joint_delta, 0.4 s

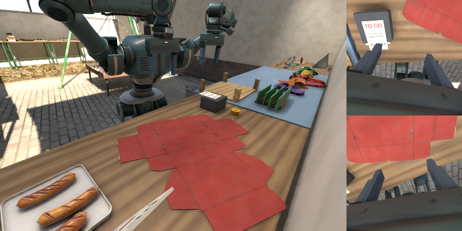R joints 135 34 -109 106 -53 87 -111, 384 -113 262, 0 2 -100, -6 -100 -2, 79. L joints 145 46 -113 117 -49 91 -120, 334 175 279, 0 -2 -100, -6 -100 2, 78. Torso joints 327. Base. Camera 903 -418 398, -73 50 -46, 55 83 3

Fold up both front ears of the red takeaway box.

R463617423675393392575471 L384499435529376369454472 T499
